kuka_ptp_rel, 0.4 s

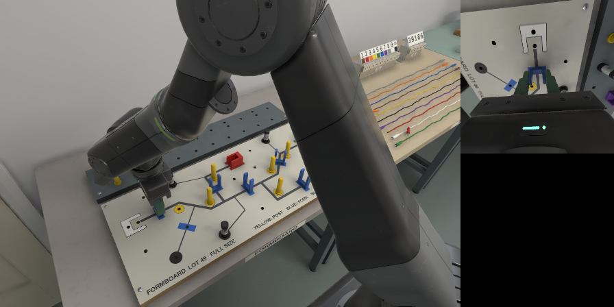R joints -32 46 85 0 49 122, 531 220 32, 0 0 -100, 100 0 0, 31. Torso joints 434. Base. Camera 100 306 591, 60 -41 -69, -55 -83 2

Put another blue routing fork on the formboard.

GRIP(46.0)
